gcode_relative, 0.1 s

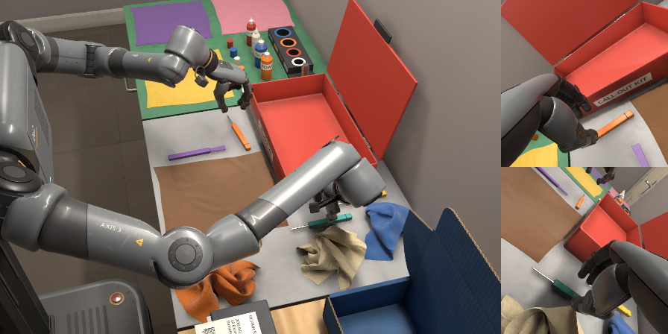R 679 -167 54, 6 0 -100, 3 100 0, 30, tips 17 24 124, 26 71 125, 6 71 125, -13 40 67. L 558 175 110, 1 0 -100, -99 -12 -1, 30, tips 17 -23 124, 26 -70 125, 6 -70 125, -13 -40 66. Base. Camera 300 -844 971, 20 67 -72, 96 -28 1

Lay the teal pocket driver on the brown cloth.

T1 G91 G1 X0.4 Y0.0 Z-7.9 A0.6 B0.5 C0.0 S24.2
T2 G91 G1 X0.0 Y0.0 Z0.0 A0.0 B0.0 C0.0 S30.4
